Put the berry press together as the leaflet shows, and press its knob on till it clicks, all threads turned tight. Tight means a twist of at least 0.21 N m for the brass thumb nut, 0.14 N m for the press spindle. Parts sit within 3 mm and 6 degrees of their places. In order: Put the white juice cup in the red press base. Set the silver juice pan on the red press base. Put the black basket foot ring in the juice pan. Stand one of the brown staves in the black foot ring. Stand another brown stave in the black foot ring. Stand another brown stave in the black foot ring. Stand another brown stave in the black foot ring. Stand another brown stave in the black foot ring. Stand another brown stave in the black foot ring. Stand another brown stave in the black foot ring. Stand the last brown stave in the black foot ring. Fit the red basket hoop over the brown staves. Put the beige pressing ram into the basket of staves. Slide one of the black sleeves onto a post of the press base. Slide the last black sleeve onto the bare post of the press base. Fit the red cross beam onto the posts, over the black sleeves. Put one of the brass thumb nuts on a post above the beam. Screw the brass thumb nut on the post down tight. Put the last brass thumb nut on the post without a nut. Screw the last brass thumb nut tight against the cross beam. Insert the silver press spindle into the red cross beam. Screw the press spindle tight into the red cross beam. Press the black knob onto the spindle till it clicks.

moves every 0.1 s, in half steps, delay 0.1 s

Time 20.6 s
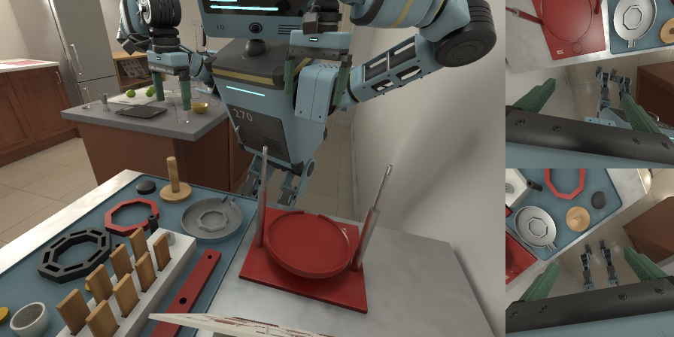C530 R449550417501600500424500565110e407509479 L536535390500600501424499565110e610501395

hold
R500502500 L500502500
Re500496500 Le501494498
R500502500e499490502 Le503488499
R498502499e499484504 L498502499e506480499
Re499484504 Le504476498
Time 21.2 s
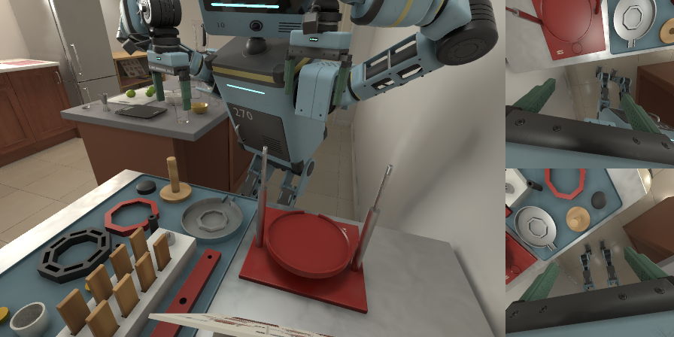C530 R450550417500600500424500565110e407508480 L536535390499600501424499565110e610500395

Re501478506 Le506470499
Re504476505 L501504498e507468500
Re505472506 Le506462502
Re507474507 Le505460503
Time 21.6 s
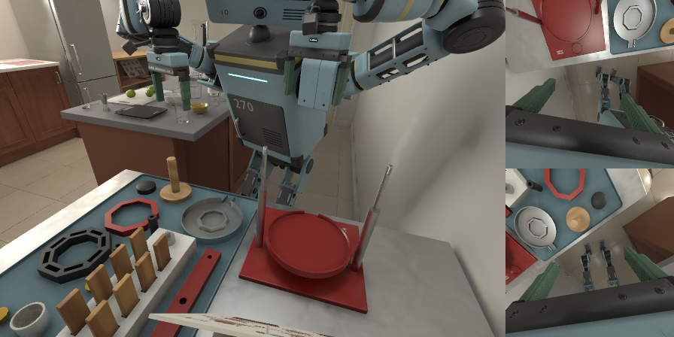C530 R449551417500600500424500565110e407503481 L536535390499600501424499565110e612494395

Re510472507 Le504458505
Re512476508 Le503460507
R498500499e513476509 L500500500e502462508
R500500500e512482508 L502500501e500468507
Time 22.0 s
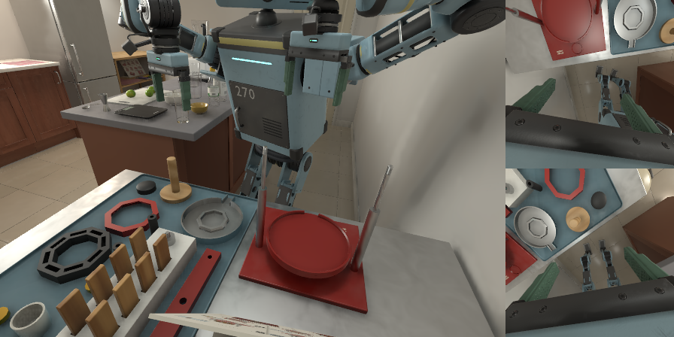C530 R449551417500600500424500565110e409497483 L536535389499600501424499565110e613484396

R500496500e510484507 L502496501e500474507
Re507490505 Le501484506
R500500500
hold
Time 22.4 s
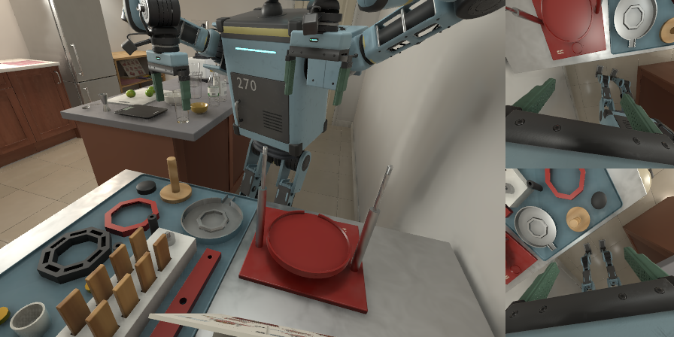C530 R450551417501600501424500565110e412494484 L536535390500600501424499565110e612479397

hold
hold
hold
hold
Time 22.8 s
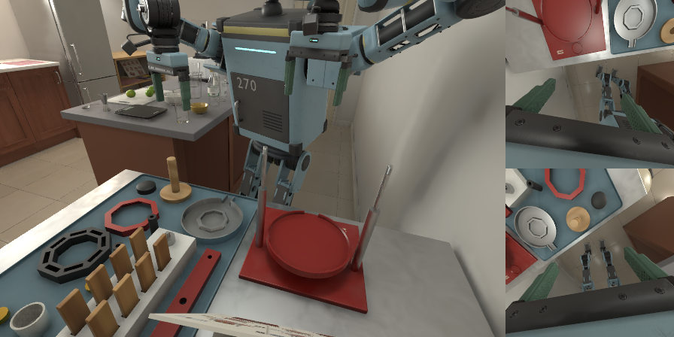C530 R449551417501600501424500565110e412494484 L536535390500600501424499565110e612479397

B500500491
B500500475
B500500458
B500500446
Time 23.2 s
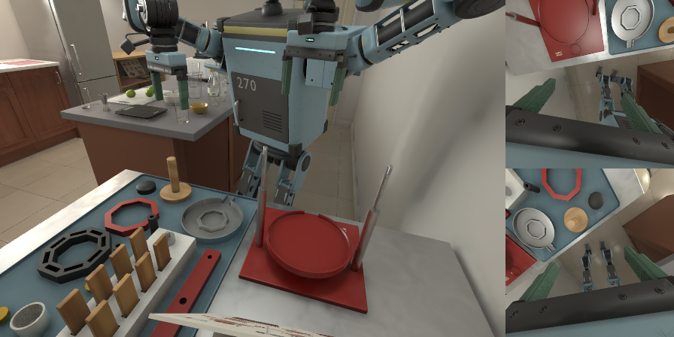C530 R448551418501600501425500566110e411494488 L534535389499600501425499566110e609479394

B500500440
B500500441
B500500449
B500500462
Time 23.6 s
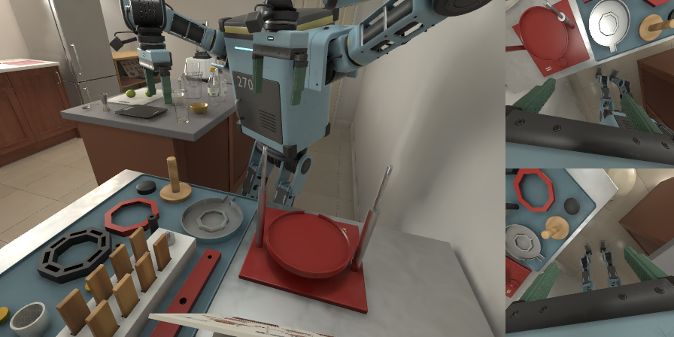C530 R434551434501600500439500579110e412494507 L514535389500600501439499579110e590479381

B500500480
hold
hold
hold
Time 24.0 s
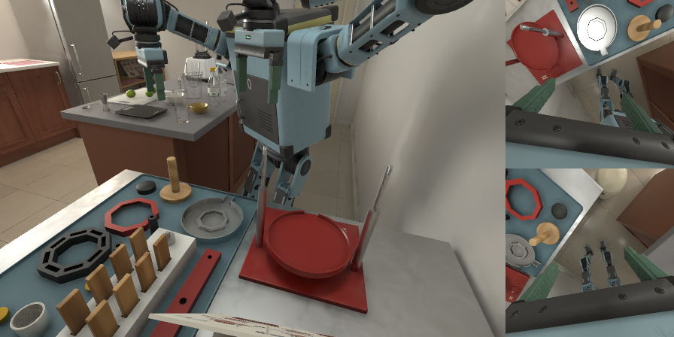C530 R430551441501600500445500584110e413494516 L506535390500600501445499584110e581479376

hold
hold
L508512503508500503500
L517524507518500505500
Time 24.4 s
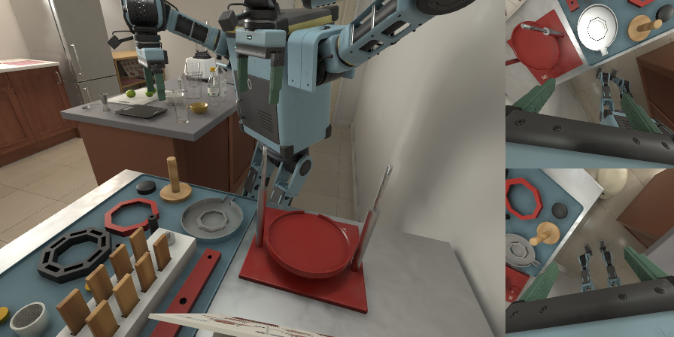C530 R430551440501600500445500584110e413494515 L506535390500600501445499583110e582479377

L523530509528500509500
L524534514531500511500
L523536520534500511500
L517532524534498511500
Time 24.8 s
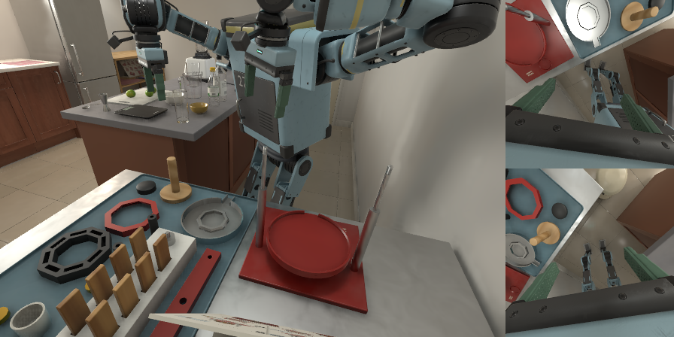C530 R430550440501600500445500584110e413494515 L510542393493598520446480582110e590495371

L512528528534498511500
R500500500 L509526533534500511500
L505524535534500511500
L503520538534498511500
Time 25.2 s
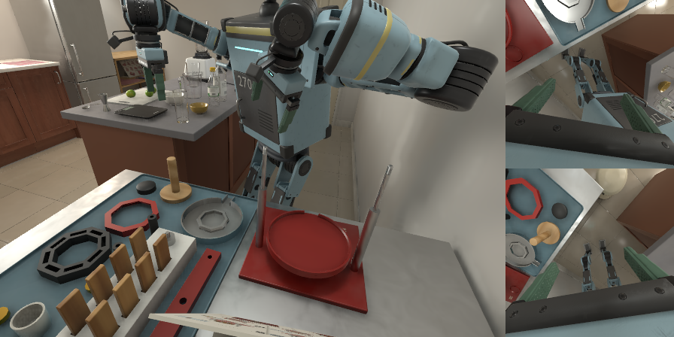C530 R430550440501600500445500584110e413494515 L513547398485590541448458574110e595523368

L500516539534498511500
L497514539534500511500
L495510543534500511500
L494508544534498511500e506566531
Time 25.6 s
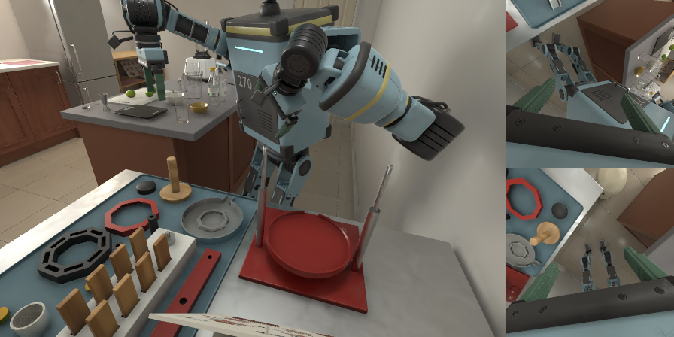C530 R430550440501600500445500584110e413494515 L513552407477572565453433558110e594548372

L491506545534498511500
L488504545534500511500
L487500547534500511500
L487498547534498511500
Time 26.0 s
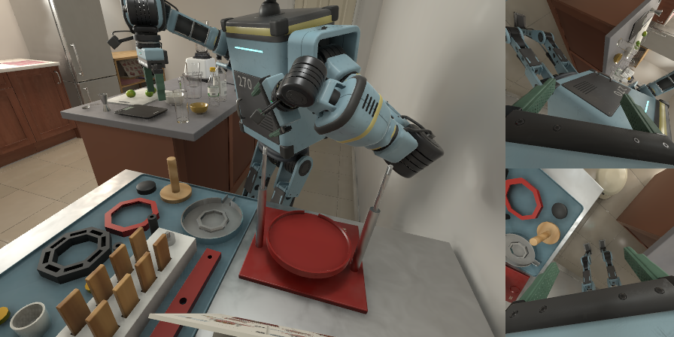C530 R430550440501600500445500584110e413494515 L511553417471551581460417538110e595562379

L487496544534498511500
L485494543534500511500
L484490545535500509500
L482488544535500509500e492544540
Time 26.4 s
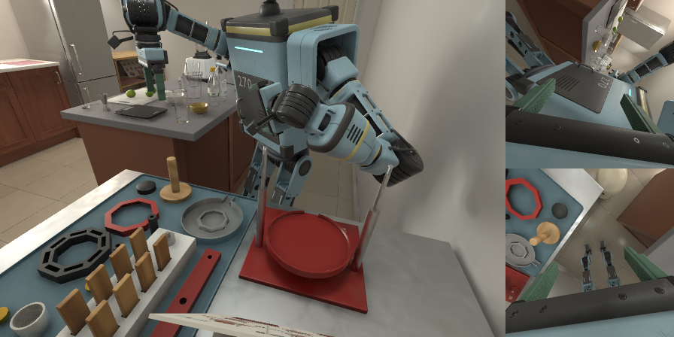C530 R430550440501600500445500584110e413494515 L508552427467526591467407515110e593574387

L485486540535500509500e492542540
L485484540535500509500e488544545
L484482538535500509500e484544548
L485478536534502511500e482542548
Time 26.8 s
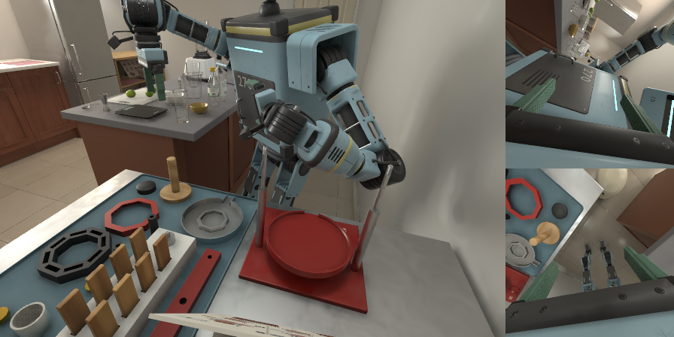C530 R430551440501600500445500584110e413494515 L504549437467498594474404489110e591584397

L485478533535502509500
L484474530533502508500
L487470530533502508500
L487468525535502509500
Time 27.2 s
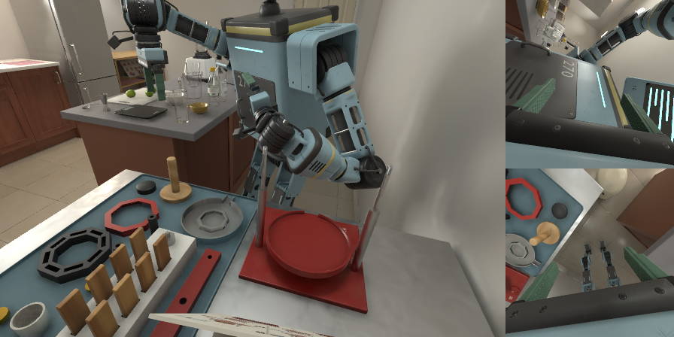C530 R430551440501600500445500584110e413494515 L501544443469474592480408467110e586593408

L489466519536502508500
L491466516534504507500
L494462513533504508500
L495458507535504509500
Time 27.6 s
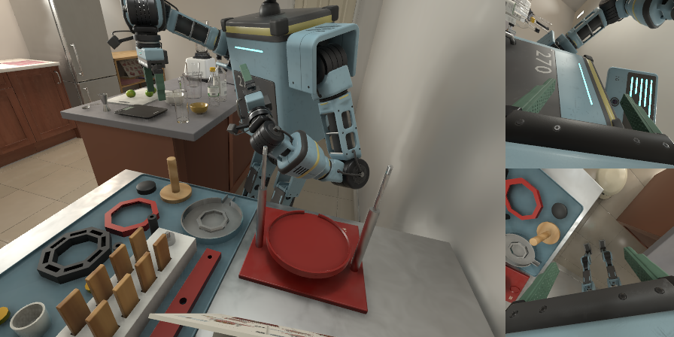C530 R430550440501600500445500584110e413494515 L499537448474449582485418444110e581600420

L500456500536506508500
L502456497533506508500e477512540
L502464494525504505500e481508531
L503474492519504504500e485506526
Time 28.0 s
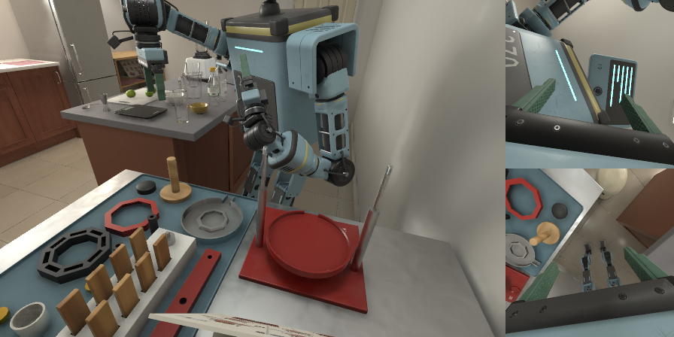C530 R430550440501600500445500584110e413494515 L498527449481428566486435425110e575604431

L502486494
hold
L500500500500500500500
hold
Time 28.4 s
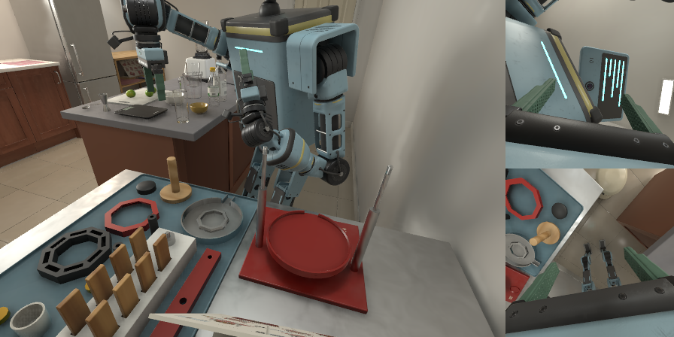C530 R430550440501600500445500584110e413494515 L499522448485420558486444419110e573605434

hold
L500500500
R500498500
R500492500
R500490500
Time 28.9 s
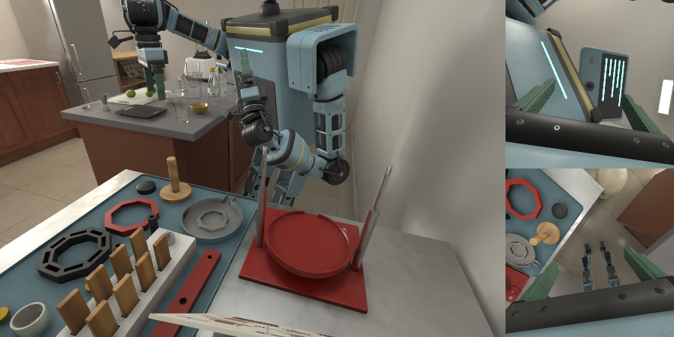C530 R430550440501600500445500584110e413494515 L499522448485420558486444419110e573605434

R500494500
hold
hold
hold
B501501505
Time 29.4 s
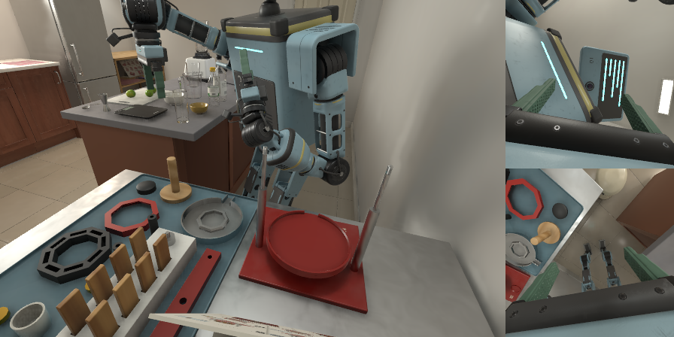C530 R430549440501600500445500584110e413493515 L499522448485420558486444419110e573605434

B502503513
B503505523
B504507532
B505508540
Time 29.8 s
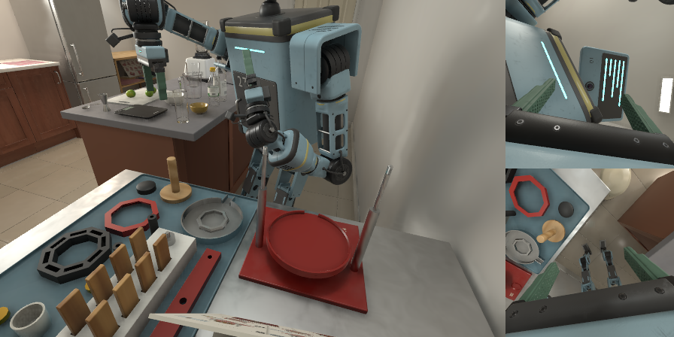C530 R433549434501600500441500581110e412493510 L501522445482420557490444418110e575605435

B506510548
B507512555
B508513562
B509515568
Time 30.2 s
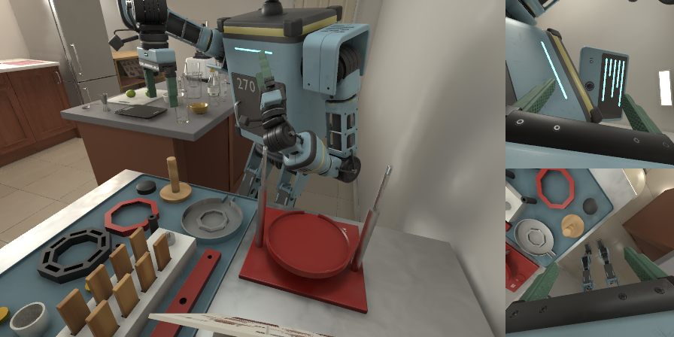C530 R444549416501600500429500571110e412493489 L510522437473420554503444418110e584605438

B509516571
B509516575
B509516578
B510517579
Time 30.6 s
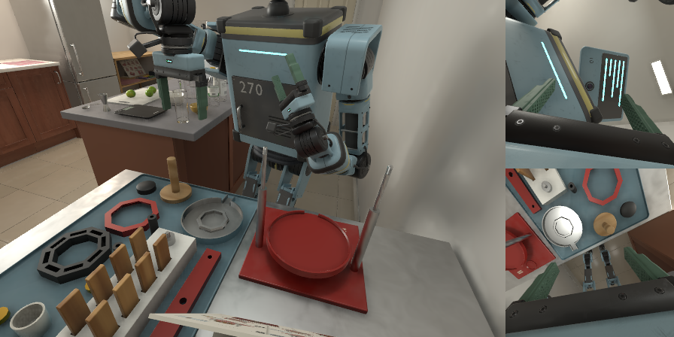C530 R466549392500600501415500553110e417493457 L524522427462420546521444420110e596605445

B510518580
B510517579
B509517578
B509516575
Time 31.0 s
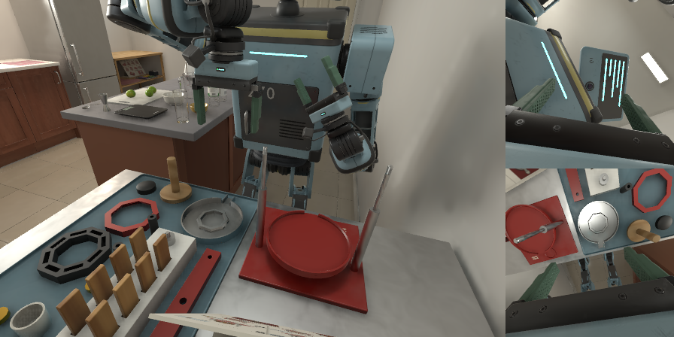C530 R490549374500600501406500533110e431493423 L540522421453420537538444427110e607605455

B509515571
B508514565
B507513560
B507511553
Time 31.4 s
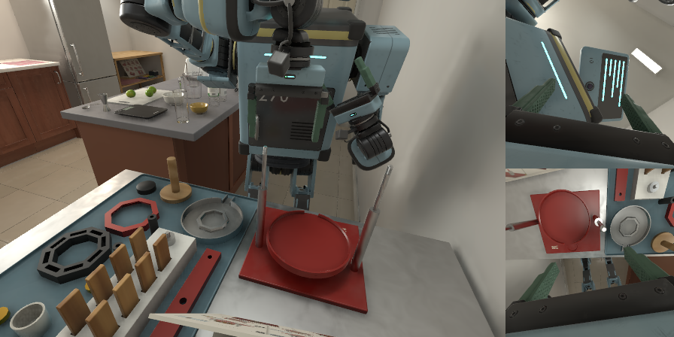C530 R522549361500600501400500510110e450493397 L559522419445420525554444438110e615605467

B506510545
B505508537
B504506529
B502504519
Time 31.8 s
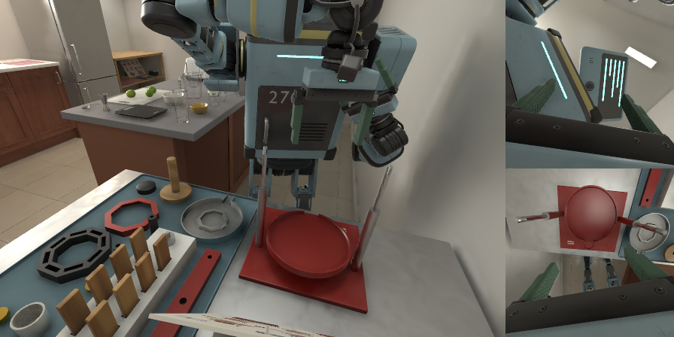C530 R540549357500600501400500497110e466493383 L569522420442420517562444446110e619605475

B501502510
hold
hold
hold
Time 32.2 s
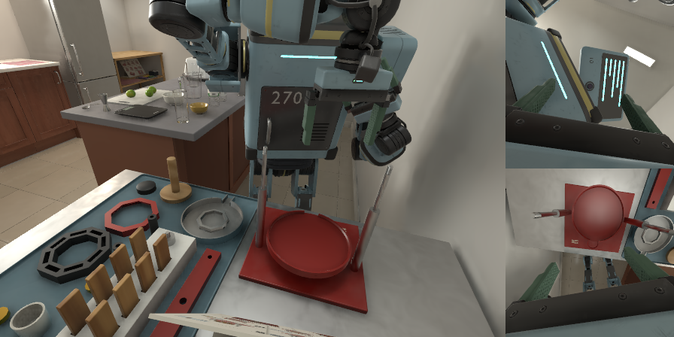C530 R543549357500600501400500494110e470493379 L571522421442420516564444447110e620605478

hold
hold
R469496486498500499460
R437494469497500501460
R414496459496500499460
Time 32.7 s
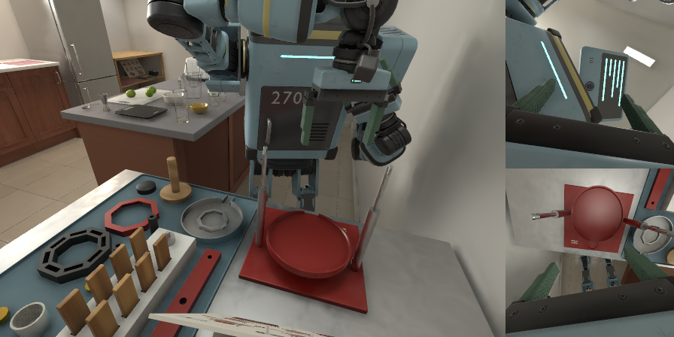C530 R541549356500600500400500494110e467493380 L571522420442420516564444447110e619605478

R407502456493500500470e428506516
R403506453493500500500e428506521
R405506455493498500500
R404512456493498500500
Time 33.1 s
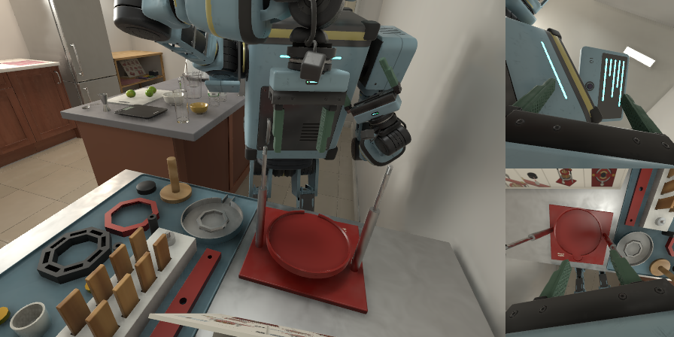C530 R521549346501600496400500494066e452495383 L571522420442420516564444447110e620605478

R402518459493500500500
R403522461492500502500
R404526463490500500500e441518530
R404530466491500499500e444518532
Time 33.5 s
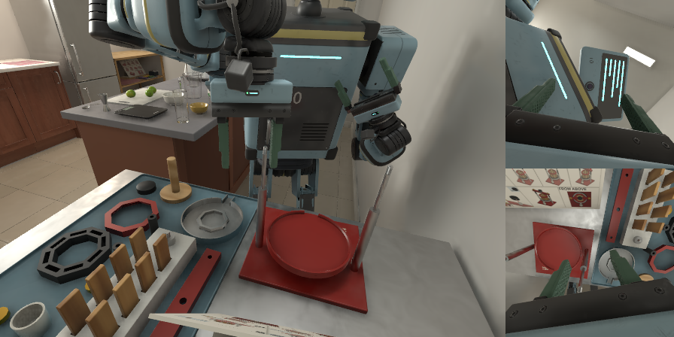C530 R500553337501600490400500493066e437500388 L571522420442420516564444447110e620605478

R405532469493500500500
R405536469493500500500
R406540467493500500500
R406540467492500502500
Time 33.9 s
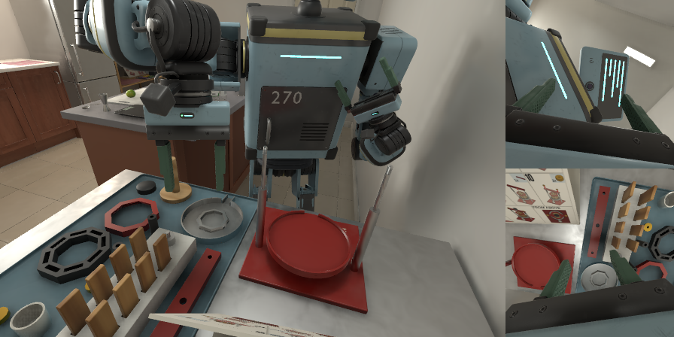C530 R478560330501599484400500493066e425506395 L571522420442420516564444447110e620605478

R407540470492500502500e466522528
R407542470491500499500e469520527
R408540468491500499500
R408544468493500500500
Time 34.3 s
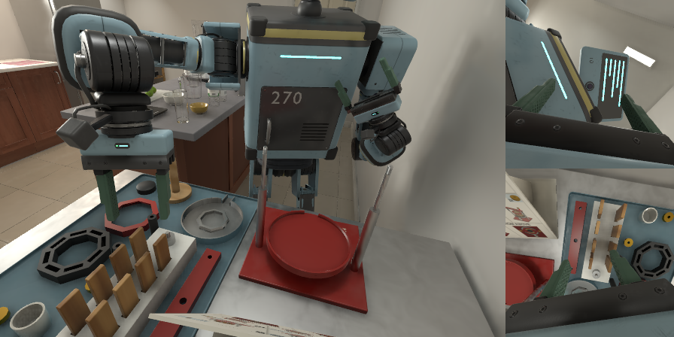C530 R460568323501598479400500493066e418511401 L571522420442420516564444447110e620605478

R408544468493500500500
R409544470491500499500
R411546471490500500500
R413552472492500502500e497520501
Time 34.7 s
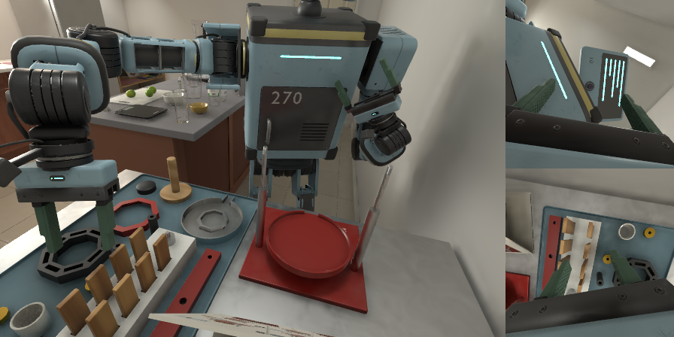C530 R437579316502596473400500492066e414518404 L571522420442420516564444447110e620605478

R415558471493500500500e503522495
R429564476493500500500
R444564479
R467556487497500501500
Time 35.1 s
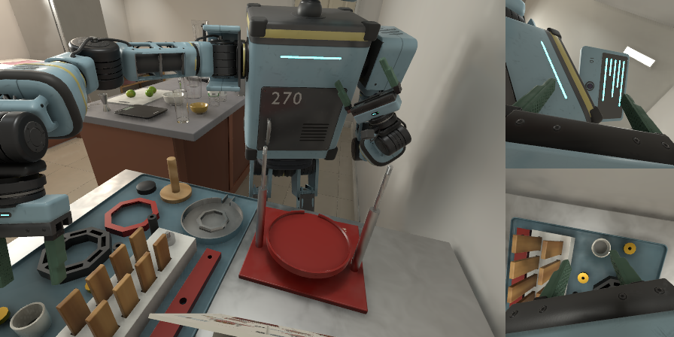C530 R419592310502595468400500492066e414524403 L571522420442420516564444447110e620605477

R489540495
R500522500
hold
hold
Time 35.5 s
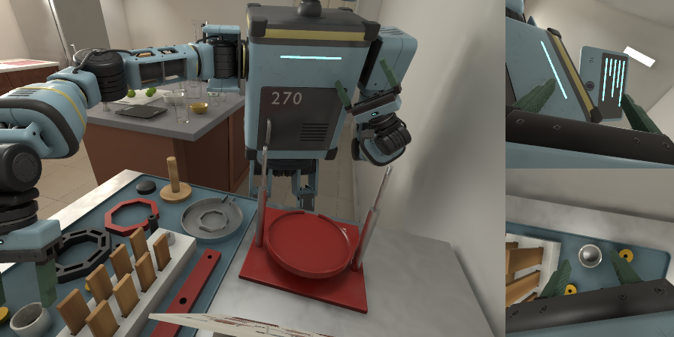C530 R415601308502594467400500492066e416529401 L571522420442420516564444447110e620605477

hold
R499524494
R498548492
R500554493
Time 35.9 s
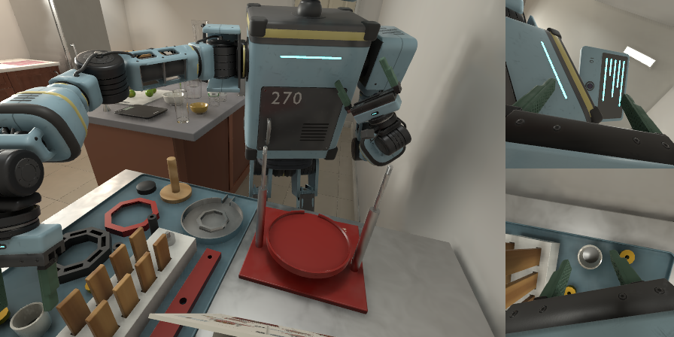C530 R415605308502594467400499492066e417530400 L571522421442420516564444447110e620605477

R499540497
R500520500
hold
R500500500
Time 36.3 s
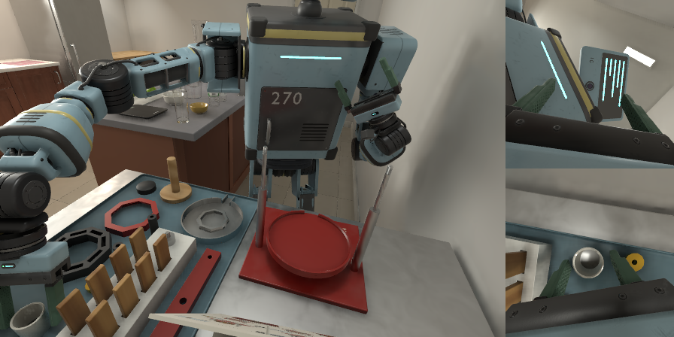C530 R415612307502594467400499492066e420534398 L571522420442420516564444447110e620605477

R500500500500500500473
hold
hold
hold
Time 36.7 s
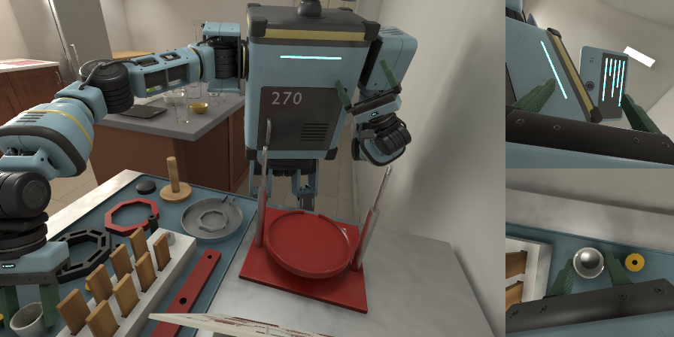C530 R415612307502594467400499492049e420534398 L571522420442420516564444447110e620605477

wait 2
R500494500500500500495
R502466501e493476507
R508432506e482458516
R523412516e472452527
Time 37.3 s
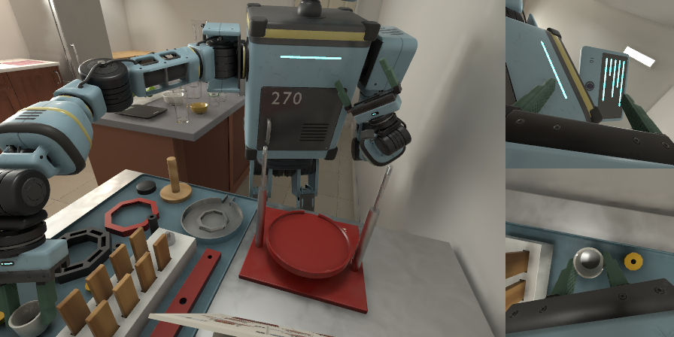C530 R415610307502594467400499492043e419532399 L571522420442420516564444447110e620605477

R538412529500502500500e467454533
R556418536
R569434545501502498500
R582450551
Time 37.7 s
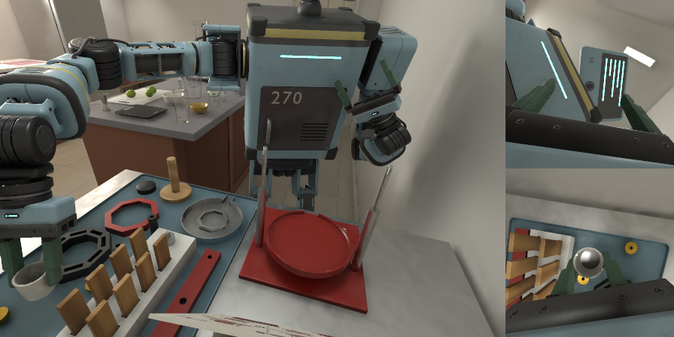C530 R421591311502594466400499493043e412522406 L571522420442420516564444447110e619605477

R586460554501502498500
R588470555
R590476557500502500500e496484509
R591480558
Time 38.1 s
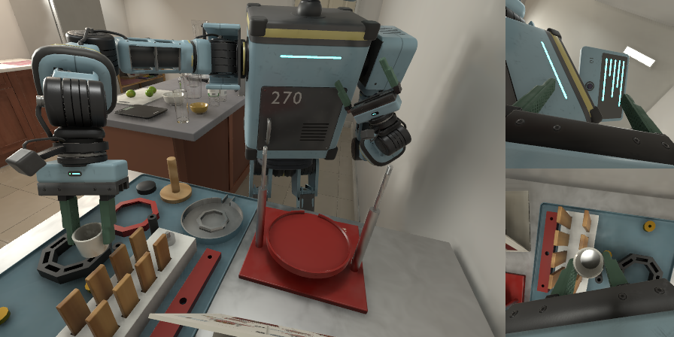C530 R439581323502594466400500494043e408519412 L571522420442420516564444447110e619605478

R594482557503502499500
R591486558503502499500
R591484558
R590484557500502500500e516484477
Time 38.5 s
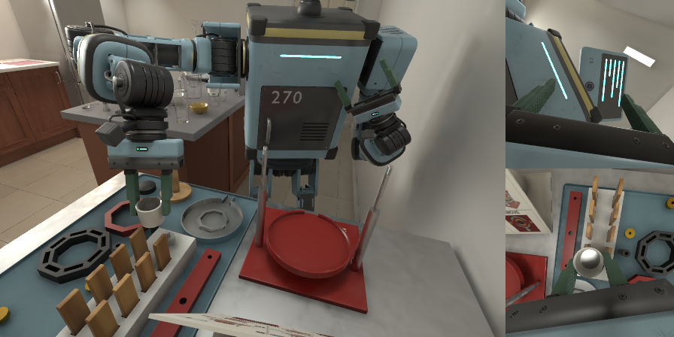C530 R459576335501594466400500496043e409516411 L571522420442420516564444447110e619605478

R591484558e524478468
R590486559501502498500e529482464
R590486557501502498500e538480458
R593490556e549478449
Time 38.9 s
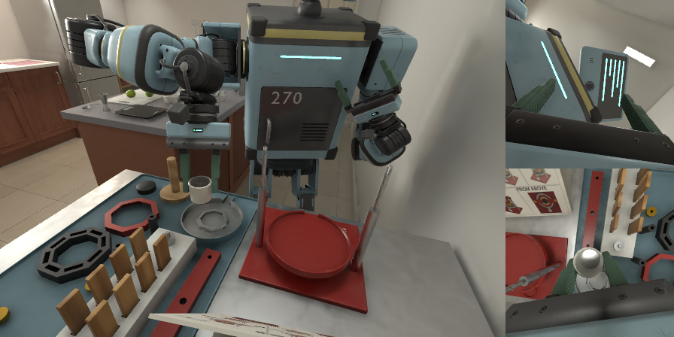C530 R482572350501594466400500498043e414512405 L571522420442420516564444447110e619605477

R594494554500502500500e561478442
R597504549e572482438
R600508542500502500500
R599518536
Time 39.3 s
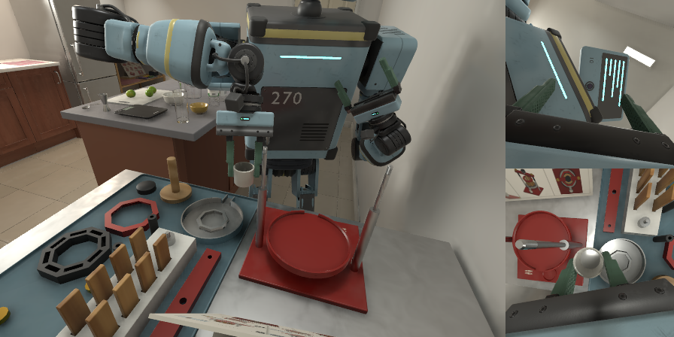C530 R500571361500594466400500499043e427508393 L571522420442420516564444447110e619605477

R601524530501502498500
R598532526e608508448
R598540523500502500500
R589556519
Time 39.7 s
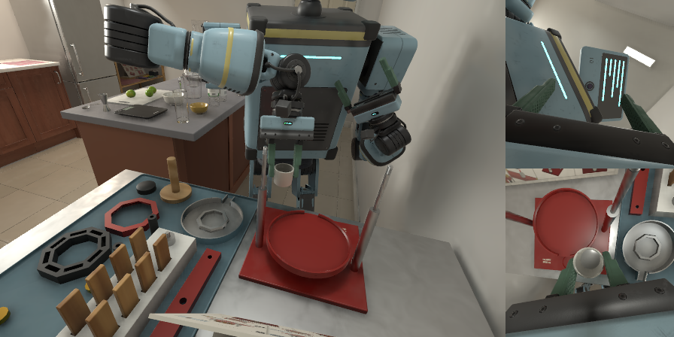C530 R524576369500594466400500501043e450508380 L571522420442420516564444447110e619605477

R576570516
R553584512
R530586506499502497500e544552492
R513570502
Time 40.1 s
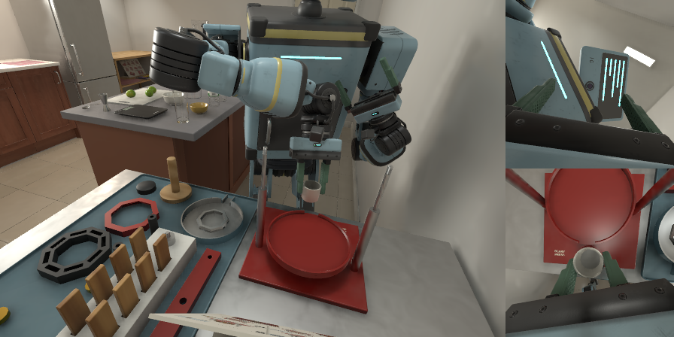C530 R541591373499594466400499501043e470518374 L571522420442420516564444447110e619605477

R503546502500500500500
R499522502
hold
hold
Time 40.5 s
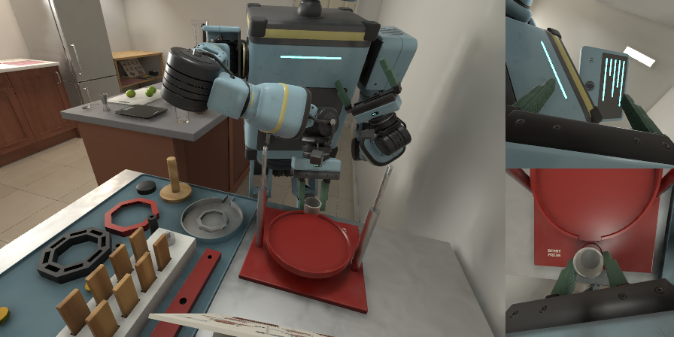C530 R543602374499594466400500502043e473524373 L571522420442420516564444447110e620605477

R500500500
R500502500
R499516494
R498528489
R498528492
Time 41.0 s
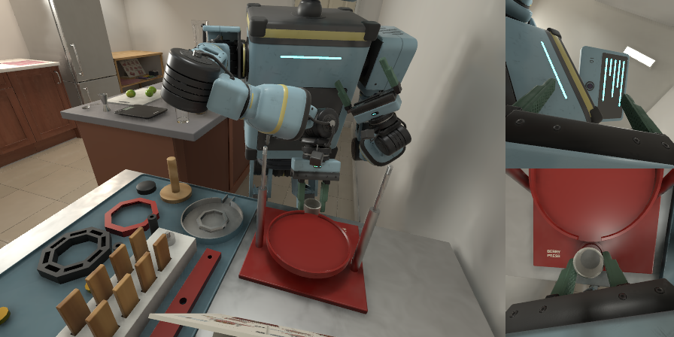C530 R543604374499594466400500502043e473525373 L571522420442420516564444447110e620605477

R499522497
hold
hold
R500500500
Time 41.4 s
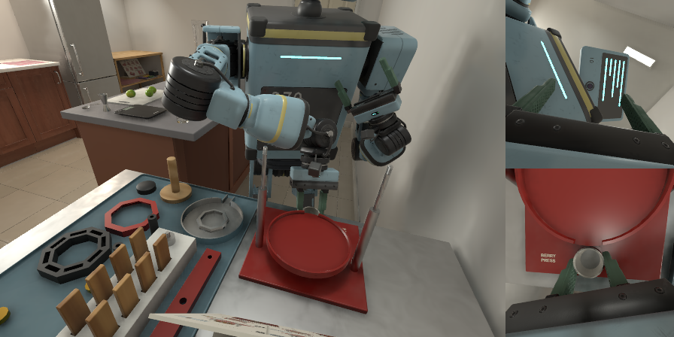C530 R542608372499594466400500502043e473529373 L571522420442420516564444447110e620605477

hold
R500500500500500500517
hold
hold
hold
